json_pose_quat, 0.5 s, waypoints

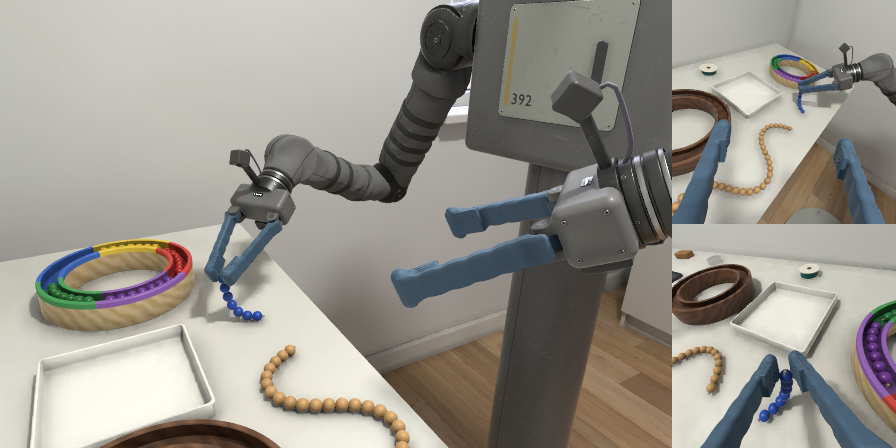R 524 -246 878, 75 40 -53, 47 -88 0, 13. L 447 110 1026, 33 -82 -46, -91 -41 8, 124. Camera 762 387 1214, -54 -76 -36, -81 58 0
{"right": {"position": [0.524, -0.246, 0.878], "rotation": [0.118, -0.848, -0.215, -0.471], "gripper": 0.013}, "left": {"position": [0.447, 0.110, 1.026], "rotation": [0.311, 0.730, -0.445, 0.416], "gripper": 0.124}}

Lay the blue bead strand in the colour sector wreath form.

{"right": {"position": [0.584, -0.319, 0.962], "rotation": [0.106, -0.851, -0.188, -0.479], "gripper": 0.010}}
